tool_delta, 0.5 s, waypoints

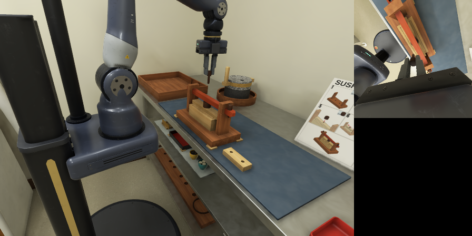R 135 193 798, 0 100 -1, 97 0 23, 16. Base. Camera 471, 1 46 89, 100 -2 0

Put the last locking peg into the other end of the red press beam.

R642481506500500478484 B500500500
